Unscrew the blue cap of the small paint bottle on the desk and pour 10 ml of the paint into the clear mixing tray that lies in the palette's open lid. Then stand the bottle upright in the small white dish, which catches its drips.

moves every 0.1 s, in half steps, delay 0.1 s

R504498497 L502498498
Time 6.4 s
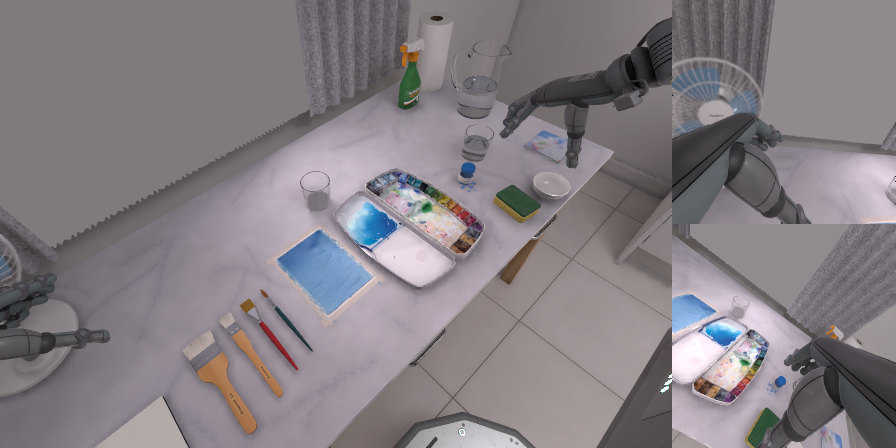C552 R593619387500600500434500575114t518487647i525624648m505625649r485625645l467623622e693540358 L394618305536567565579515441114t518513647i525376648m505376649r485375645l467377622e433621185

Rm500498500
Ri497500500m500477498r500488501l500497501
R502496498i495500500m500448482r500451492l502474508
Ri494500499m502435454r502430465l507437495 L500498498
Rm503453449r503440437l509428462
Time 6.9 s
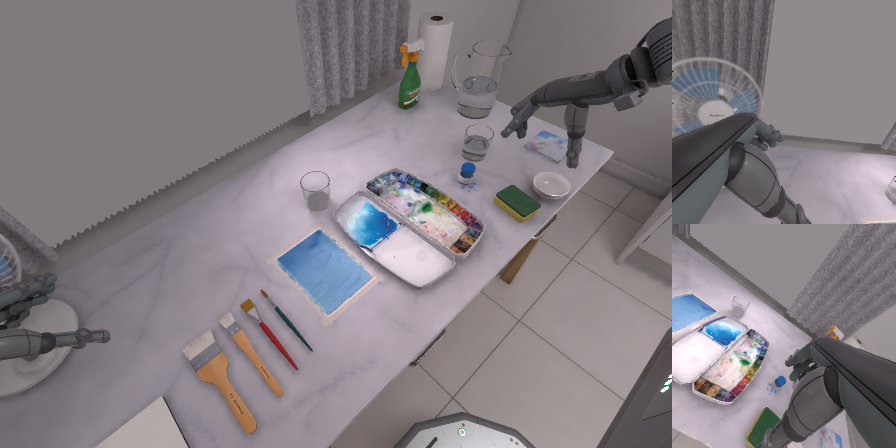C552 R593619387500600499434501575092t518487647i520622649m505572630r485576636l469593630e693540358 L394618305536567565579515441114t518513647i525376648m505376649r485375645l467377622e433621185

Rm502479463r503471444l505454445
Rm501495485l502486455
Rm500498492l500502483
Rm500500494r500500498l501500498
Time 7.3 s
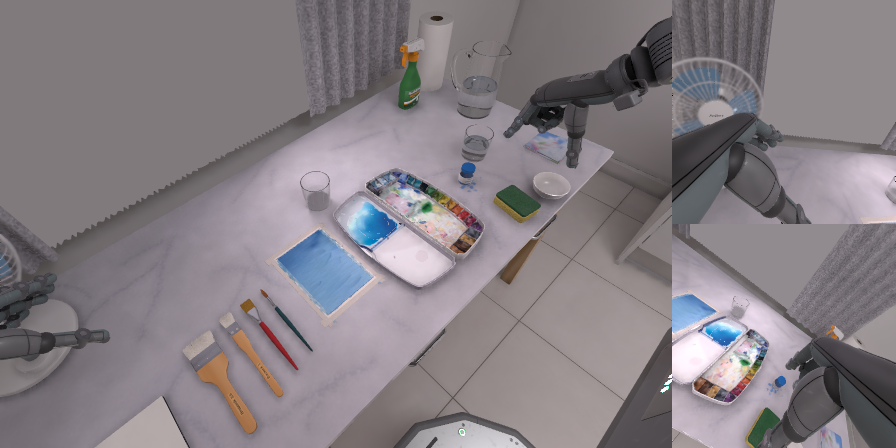C552 R593619387500600500434500575080t518487647i519619649m507551593r488547580l474546574e693541358 L394618305536567565579515441114t518513647i525376648m505376649r485375645l467377622e433621185

Rl501500498 Lm500502500
Li498500500m500523498r500513501l500503501
Li495500500m500552482r500549492l502526508
Rl500500498 Li494500499m502565454r502570465l507563495
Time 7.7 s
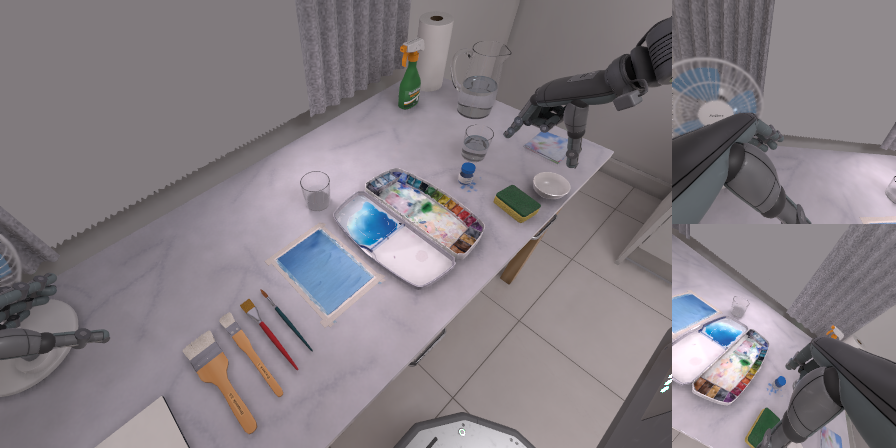C552 R593619387500600500434500575080t518487647i519619649m507552588r488547579l475546572e693541358 L394618305536567565579515441106t518513647i523376648m504401646r485393645l467384626e433621185

Li495500499m503547449r503560437l509572462
Lm502520463r503529444l505546445
Lm501505485l502514455
Lm500502492l500498483
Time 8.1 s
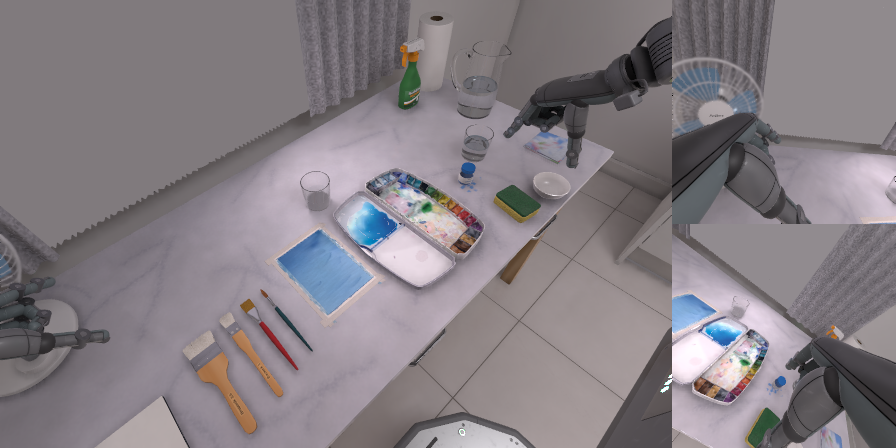C552 R593619387500600500434500575080t518487647i519619649m507552588r488547579l474546571e693541358 L394618305536567565579515441083t518513647i518376647m507448594r488453581l474454578e433621185

Lm500500494r500500498l501500498
R504500499500502502500t500507501i499498500 L502498500t500497501i500510502l501500497
R503504504500506502500t500510501i499495500 L507500503t500493501i500513502
R503508510501512504500t500512501i500492500 L511500508502502502500t500490501i500515501
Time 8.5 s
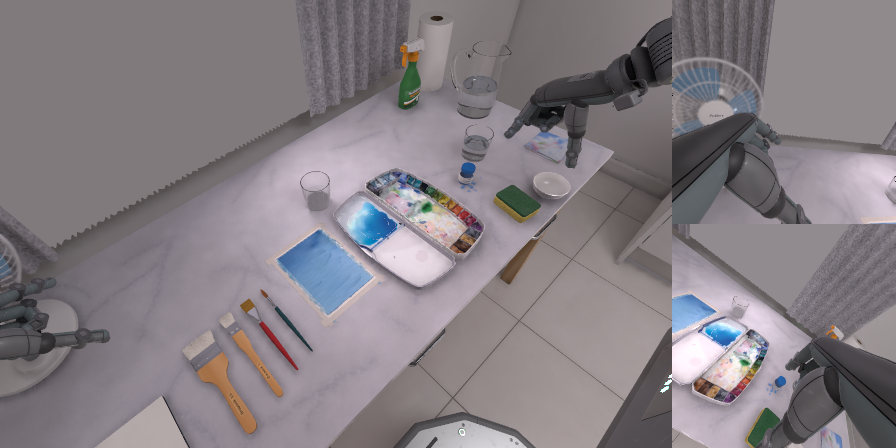C552 R593619387500600500435500576071t518493648i518613651m507552588r488547579l474546571e694541358 L394618305536567565579515441076t518510648i518385649m507448588r488453579l475454572e433621186

R503514518499518506500t500511500i500495498 L518500514503504504500t500489500i500512500
R502520526499526510500t500511500 L523500521505504505500t500490500i500511500
R501528532500532512500t500511500i500497499 L528502526505504505500t500490500i500510500
R499536538500540516500t500511500i500494500 L533506532507506505500t500489500i500511500
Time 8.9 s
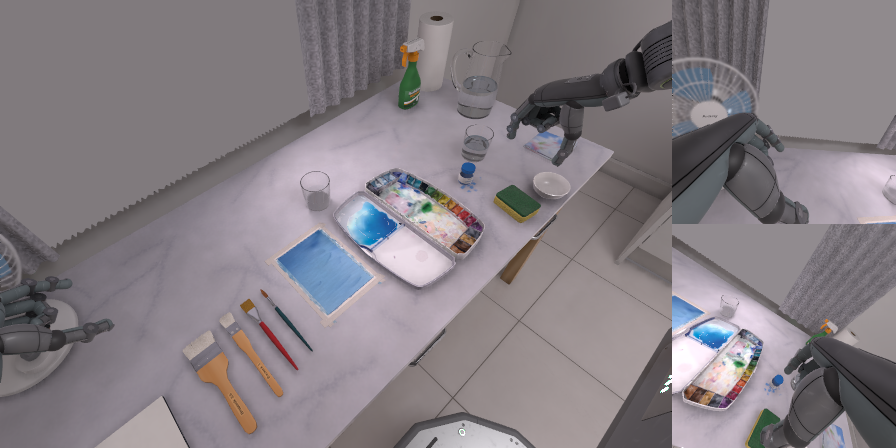C552 R593623391495600499445498583055t518507648i518607649m507552588r488547579l474546571e695556356 L397618309535567565578518440055t518497648i518400649m507448588r488453579l475454571e435624188

R500542544499546518500t500511500i500491500 L538506537507506505500t500489500i500505500
R499546551499550520500t500508500i500489500 L542508542507508507500t500489500i500505500
R499548553499552520500t500502500i500495500 L547508546507508509500t500497500i500505500r500499499
R500548555499554520500t500502500i500495500 L549508550507510509500t501481498i502523496m500500497r500499497l500500497
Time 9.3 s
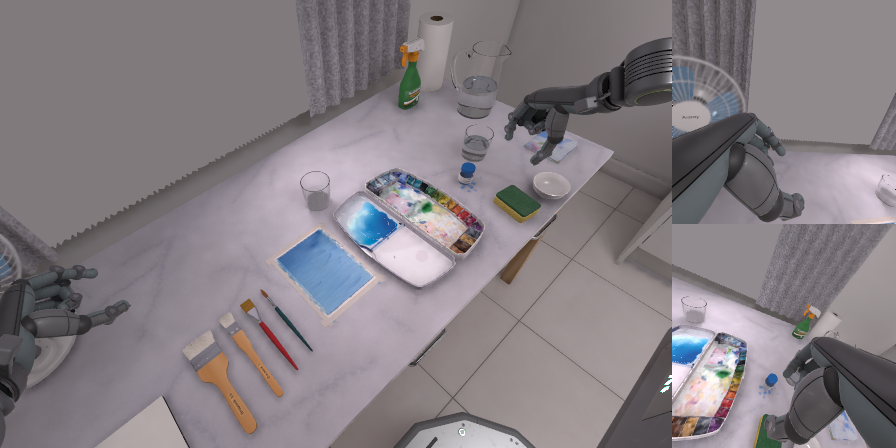C552 R592630399484599501469494595039t518517648i518596649m507552588r488547579l474546571e693580353 L403620316536566566575523437039t518484648i518407649m507448588r488453579l475454571e439629195

R498548555499554520500t500503500i500495500r500501499 L552508553509510509500t499500500i499500500m500501500r500499500l500500499
R498548555499556520500t501520497i502478497m500500497r500501497l501500498 L554508553509510509500t500499500i500496501m500500501r500500501
R497550553501554520500t500501500i500499500m500500501r500500499l501500500 L554508553509510509500i499488502m500500502l500500501
R497550553501554518500i499504500m500500501 L552508551509510509500t500501500
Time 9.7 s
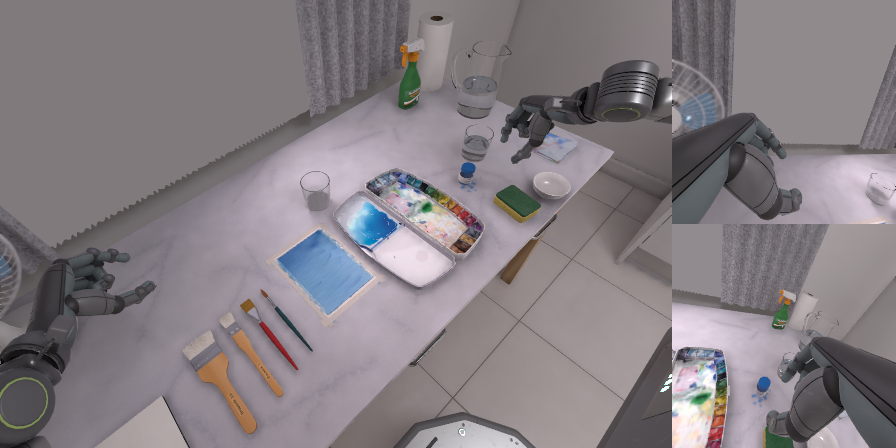C552 R591638409474596506499494600020t519529647i519582648m507552587r488548577l475546570e686601349 L412621325536565567570529435034t518481648i518409650m507448588r488452579l474454570e446635204

R497550551501554518500r500500501l500500501 L549506550509508509500
R497546549499552518500 L545506544507508509500
R496542545499548518500 L538506539507506507500
R497536539500542516500 L533504532507506505500
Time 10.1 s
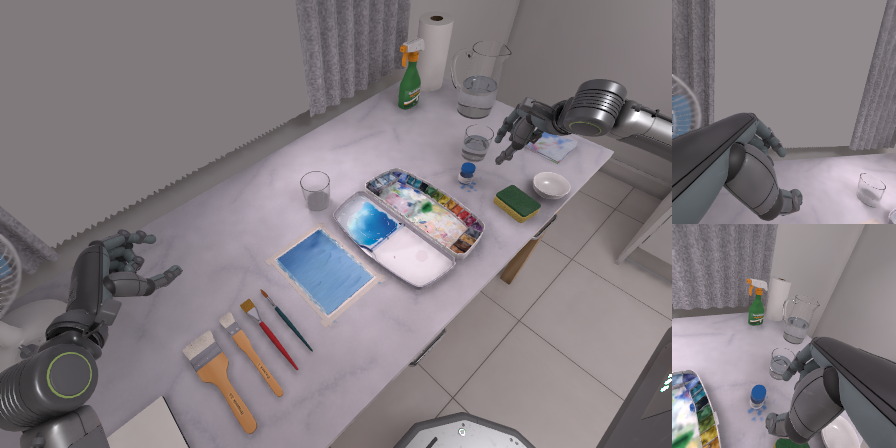C552 R590646418466593513528497596035t518519648i518593649m507552588r488548578l475546571e676617346 L419623333536564568565536433035t518481648i518408649m507448588r488452579l474454570e452640212

R497530533502536512500 L528504526505506505500
R497524525501528510500 L523502519505504503500
R499516518501522508500 L516502514
R500510512501514506500 L511502508502502502500
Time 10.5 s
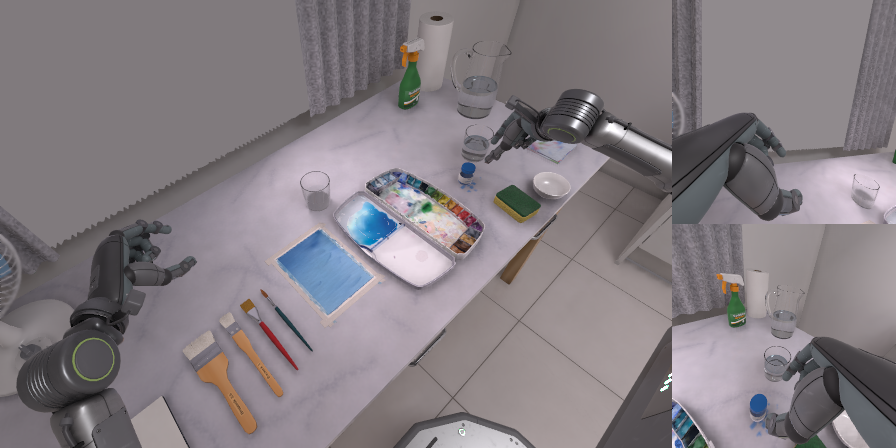C552 R589651423463591519545500589035t518519648i518593649m507552588r488548578l475546571e669624344 L423623337536563569563539432035t518481648i518408649m507448588r488452579l474454570e456641217

R501504506500508502500 L507500503
hold
hold
hold
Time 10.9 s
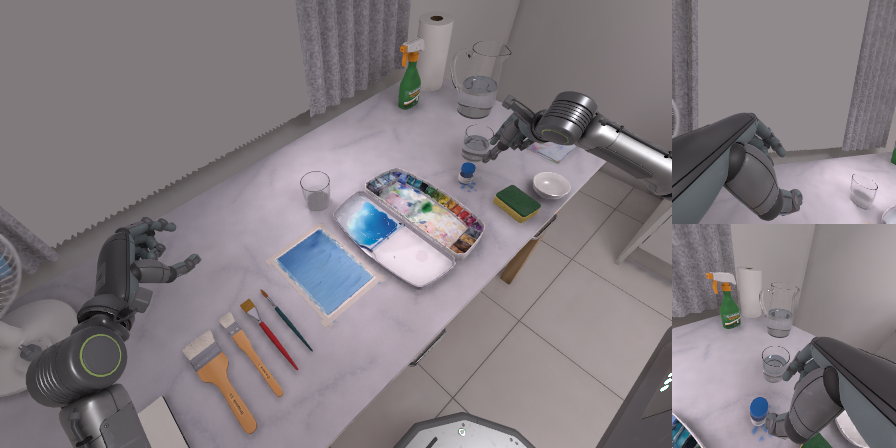C552 R590652424463591520548500588035t518519648i518593649m507552588r488548578l475546571e667625344 L424624338536563569562539432035t518481648i518408649m507448588r488452579l474454570e457642217

hold
hold
R499494496 L499496496
L499496494
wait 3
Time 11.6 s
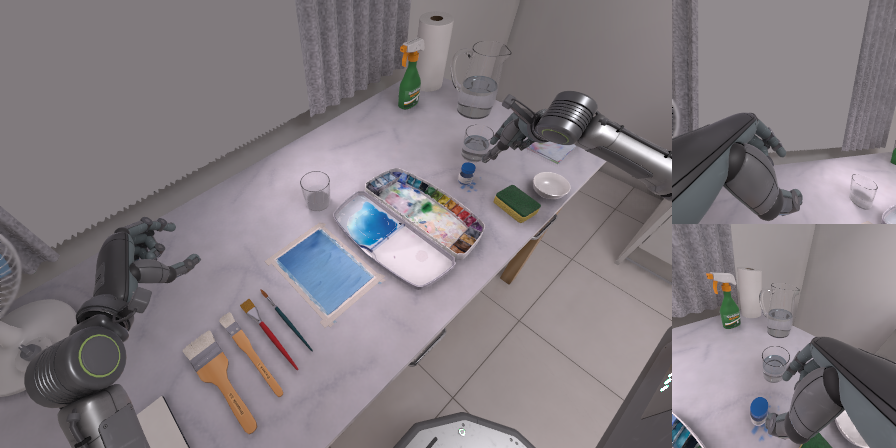C552 R590651424463591520548500588035t518519648i518593649m507552588r488548578l475546571e667625344 L424623337536563569562539432035t518481648i518408649m507448588r488452579l474454570e457642217

hold
R494512501
R484530504
R473556510
R465572513
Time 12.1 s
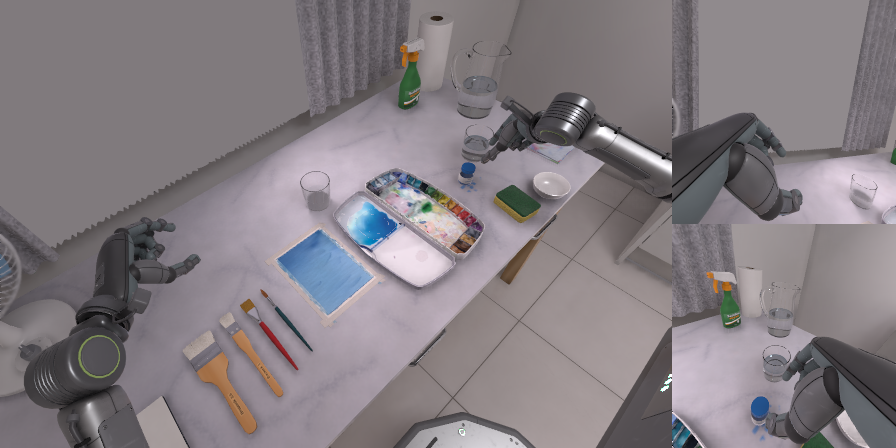C552 R588654425463591520548500588035t518519648i518593649m507552588r488548578l475546571e664628342 L424623337536563569562539432035t518481648i518408649m507448588r488452579l474454570e457642217

R465574513
R469566510
R477552509
R485538506
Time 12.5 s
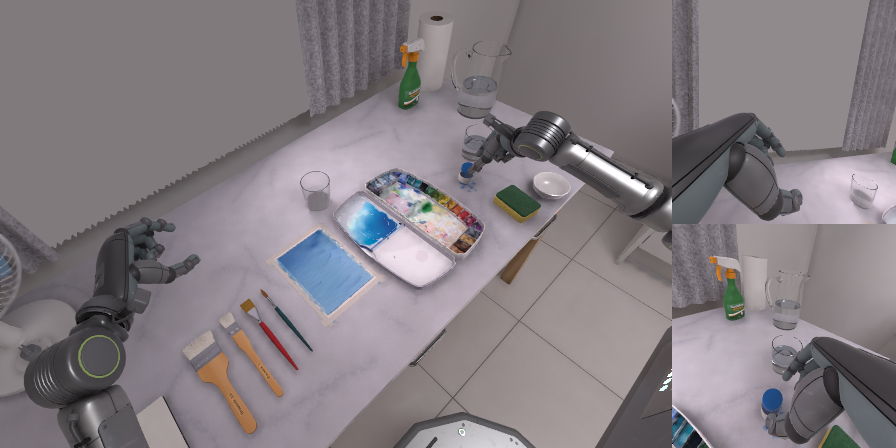C552 R583666427463591520548500588035t518519648i518593649m507552588r488548578l475546571e654637338 L424623337536563569562539432035t518481648i518408649m507448588r488452579l474454570e457642217

R490522503
hold
hold
hold
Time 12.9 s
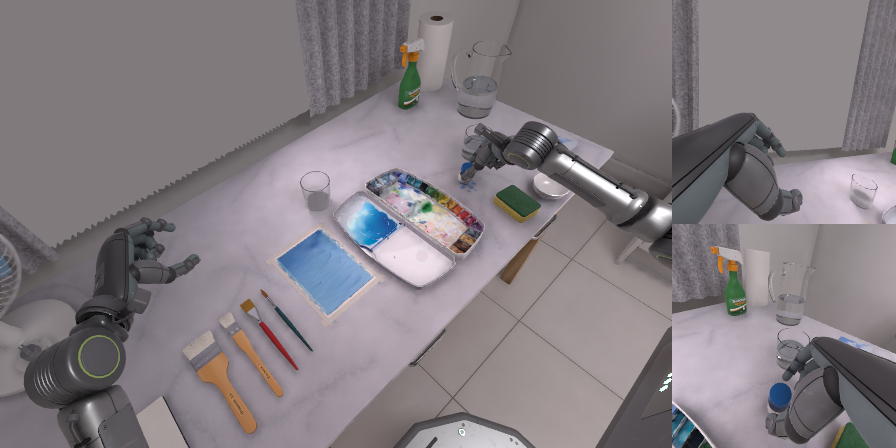C552 R581670428463591520548500588035t518519648i518593649m507552588r488548578l475546571e652638337 L424623337536563569562539432035t518481648i518408649m507448588r488452579l474454570e457642217

R502500500
R500504502t500503500i500498500
Rt500506500i500495500
R500502502t500506500
Rt500505500i500495500
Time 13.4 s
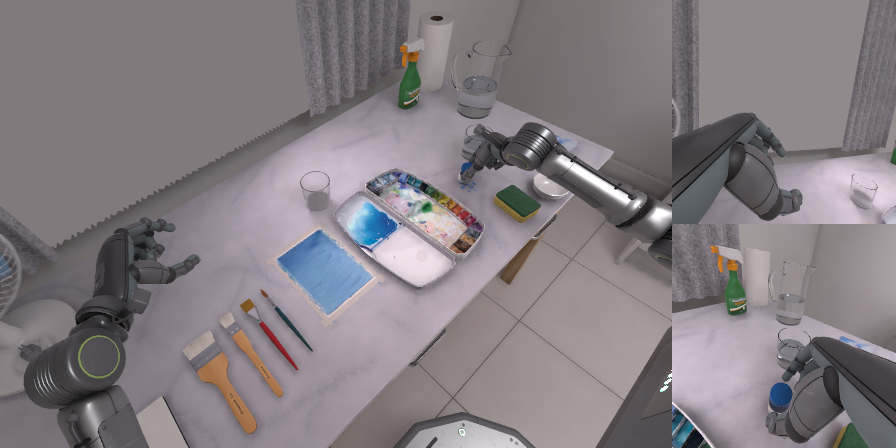C552 R581671428463591520548500588030t518523648i518590649m507552588r488548578l475546571e652639337 L424623337536563569562539432035t518481648i518408649m507448588r488452579l474454570e457642217

Rt500504500i500495500
Rt500504500
Rt500504500i500495500
Rt500505500i500495500
